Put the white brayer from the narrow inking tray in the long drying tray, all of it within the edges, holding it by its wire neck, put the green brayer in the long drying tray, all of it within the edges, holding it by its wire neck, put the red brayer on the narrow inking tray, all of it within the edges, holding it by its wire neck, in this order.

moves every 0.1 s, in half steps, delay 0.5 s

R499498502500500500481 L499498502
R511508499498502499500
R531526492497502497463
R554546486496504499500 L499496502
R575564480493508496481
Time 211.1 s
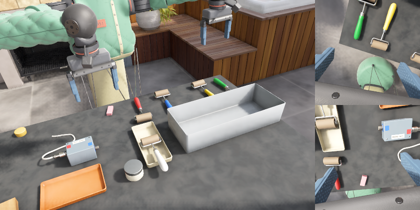C534 R446596408500600500410500456110e328557450 L555593492500600500410500456110e605556607

R588570477491510495500
R588572477491510495482
R589572476488510495500
R586572476488510495500
R575562480490508497500 L496496502
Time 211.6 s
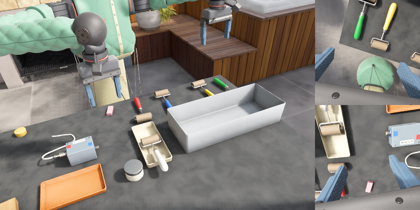C534 R457605405501600497409500459054e337561447 L555593492500600500410500456110e605556607

R564554483493506496500e575526495
R542532488495504496500
hold
hold
hold
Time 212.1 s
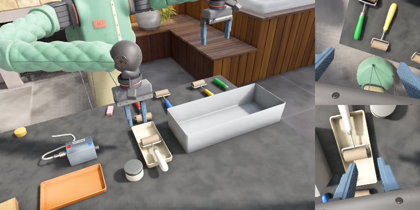C534 R477622399503599490406500466036e352567444 L556593492500600500410500456110e605556607

R497498500
hold
hold
hold
hold
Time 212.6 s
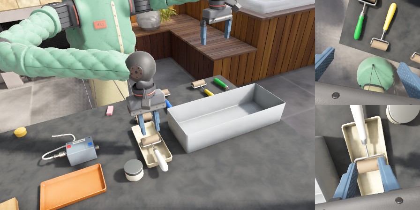C534 R484628397505599487405500468036e361570444 L555593492500600500410500456110e605557606

R497516495
R500540487
R501560483499502502500
R503560487
R501550493
R498532496
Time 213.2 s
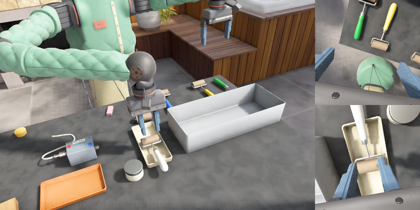C534 R485629397505599487405500468036e361570444 L556593492500600500410500456110e605557606

R497516500
hold
hold
R499496502500500500465
hold
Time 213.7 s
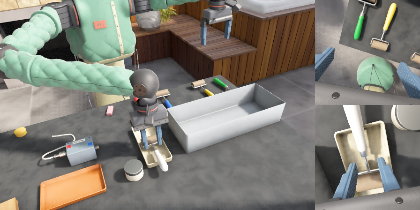C534 R485642393504599487405499469036e364577444 L556593491500600500410500456110e605557606

hold
hold
hold
hold
hold
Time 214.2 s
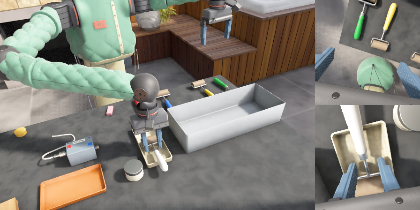C534 R485644393504599487405499469021e364577444 L556593492500600500410500456110e605557606

hold
hold
hold
R496496502
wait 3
R499474502
R499448502
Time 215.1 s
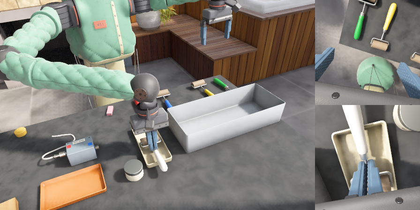C534 R485644393504599487405499469004e364577444 L555593492500600500410500456110e605557606

R500416503
R505404504500502500500
R518410510501512498500
R531432516503522500500
R541456519504532501500
R544472519504536501500
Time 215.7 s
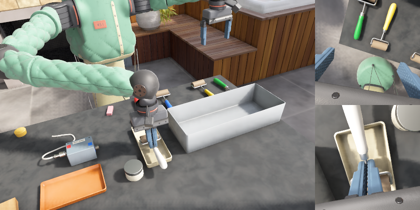C534 R485639393504599487405499469004e363575444 L555593491500600500410500456110e605557606

R546486520504538501500
R547490522503540500500
R547494522504540498500
R549494523504538498500
R549496523504538498500
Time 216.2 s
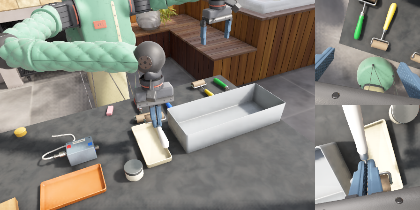C534 R493620396501599488401500486004e373566444 L556593492500600500410500456110e605557606

R549496523504538498500
R549496523504538498500e572506514
R549496523503538497500e572506514
R550496521503538497500e567508517
R550496521503538497500
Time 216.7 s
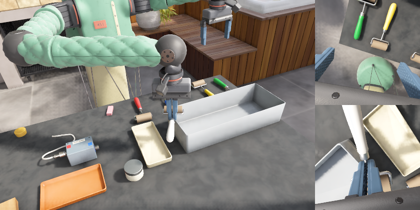C534 R505619401498600492402500521004e387566446 L555593492500600500410500456110e605557606

R547496522503538497500
R550496524503540497500
R552496523504538495500
R550496521504536495500
R548496520501532496500
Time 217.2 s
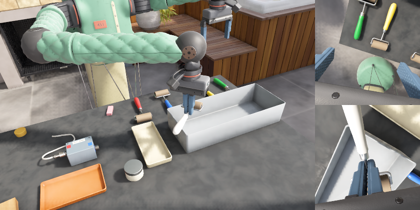C534 R518619406498600496413500550004e398566448 L556593492500600500410500456110e605557606

R546496520500524497500
R530496515501514498500
R509496508500504500500
hold
R494496500
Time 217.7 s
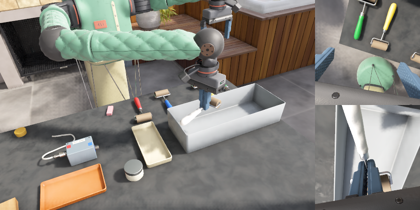C534 R533619412500600500437500578004e412566453 L556593492500600500410500456110e605557606

hold
hold
R497520503
R497548503502500501500
R496580502
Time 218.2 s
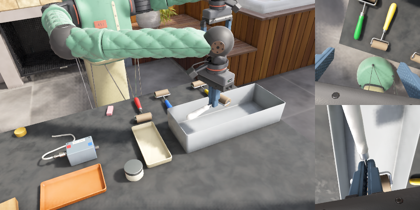C534 R538619414500600500444500583004e416566454 L555593492500600500410500456110e605557606

R497588500
R497584503
R497564503
R499542502
R499528502 L497496503
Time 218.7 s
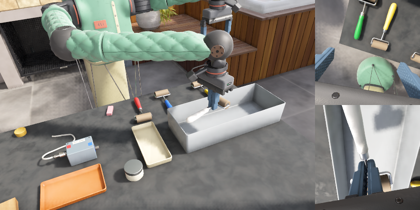C534 R538626414499600501444499583004e417571454 L556593492500600500410500456110e605557606

R499512502
hold
hold
R496498502500500500531
hold
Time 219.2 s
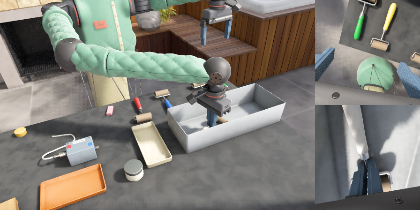C534 R538644414499600501444499583004e417580454 L555593492500600500410500456110e605557606

hold
hold
hold
hold
hold
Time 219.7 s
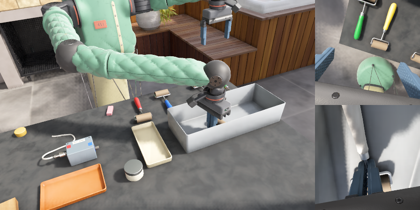C534 R538645414500600500444499583007e417580454 L556593492500600500410500456110e605557606

hold
R499474502 L504516495500500500481
R496450502 L513536488500502500463
R489420507 L524562481
R477410512 L528574476498504499460
R459416520500490500500 L529584475498504499476e500538482
R444434529500478500500 L530586473498506499476e498532480
R435458534500468500500 L533584473
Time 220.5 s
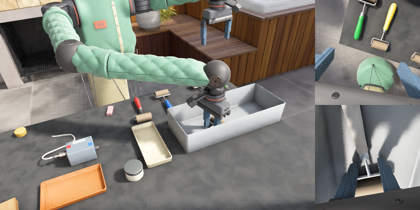C534 R538644414499600501444499583035e417579454 L556594491500600500410500456110e605557606

R433478535500464500500 L532582475500504500500
R436490535502464501500 L527568478500504500500
R436496535502462501500 L519550484
R435498537503462500500 L509524492
R433498535501462498500 L501506498498500499500
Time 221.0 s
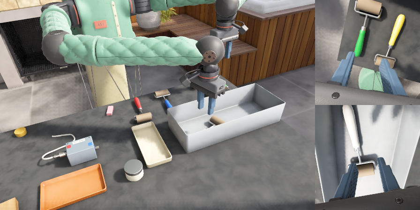C534 R529624419500600500436500577035e404569449 L564616484500600500409500459035e606566604

R433498535500462500500
R433498535500462500500
R433500535502462501500
R435500534502462501500
R435502534502462501500
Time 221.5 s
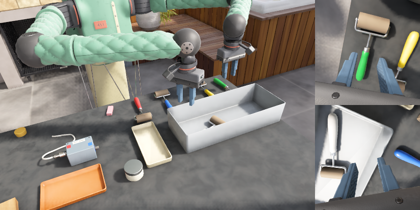C534 R513623428500600500415500552035e385569445 L570630480500600500408500461035e606571602

R433504535500462500500e452506498
R436508535500462500500 Le496500483
R436510535502462501500
R437516533503462500500
R437520533503462500500
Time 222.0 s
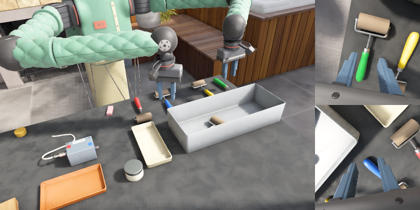C534 R499623436500600499403500524035e372569444 L570630480500600500408500461035e606571602

R443522530500472500500
R448522527500480500500
R467514517500490500500
hold
hold
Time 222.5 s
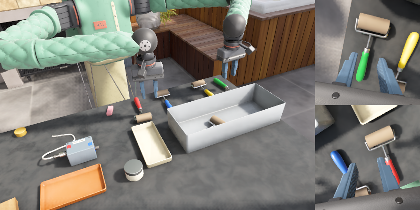C534 R481627445500600500401500487035e353571444 L570630480500600500408500461035e606571602

R499498502
hold
hold
L496494502
L495492503
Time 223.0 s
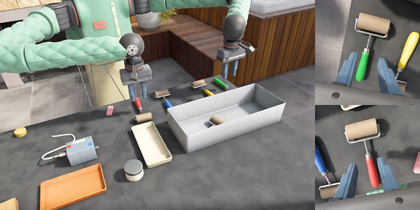C534 R473630449501600500403500474035e346573445 L570630480500600500408500461035e606571602

hold
L496494502
hold
hold
L502520491e495502478
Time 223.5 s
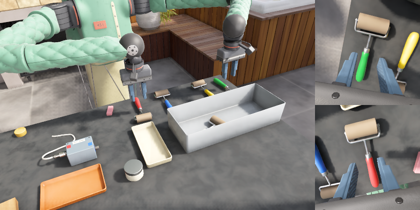C534 R473630449500600500403500475035e346573445 L570630480500600500408500461035e605571602

L507544482e493516468
L508562481e493528468
L505568488e494534474
L502554494
L500534500
L496514502
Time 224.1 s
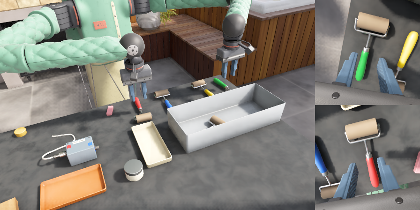C534 R473630449500600500403500475035e347573445 L570631480500600500408500461035e605570602

L496502502
hold
L499496502500500500465
hold
hold
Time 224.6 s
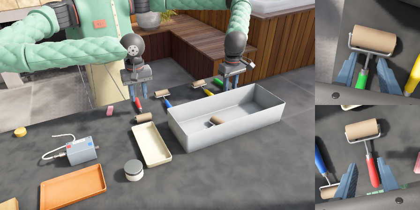C534 R473630449500600500403500475035e346572445 L572646477500600500408500461035e605576599

hold
L497496500
hold
hold
hold
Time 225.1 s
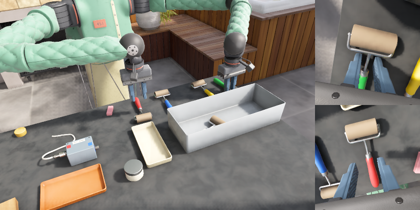C534 R473630449500600500403500475035e346572445 L571646477500600500408500461004e605576599

L497474500
L497448500
L498420499500498500500
Re510506498 L500410494500492500500e494470482
L500416487501480498500e492470472
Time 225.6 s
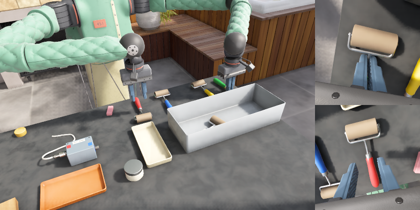C534 R473630449500600500403500475035e346572445 L571646477500600500408500461004e605576599

L500436482501468498500e490476468
L501454474500462500500
L502464467500460500500
L503468463500460500500
L504472459498458499500
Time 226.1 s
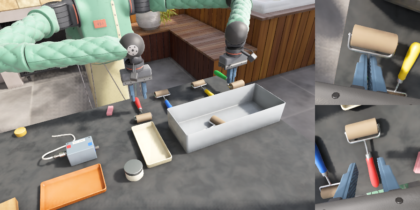C534 R473630450500600500403500475035e346572445 L572631476500600500409500458004e604569598

L503482456498460499500
L503486453498460499500
L503492453500460500500e478500442
L506494453500460500500e477498441
L505496451498460499500e475500440
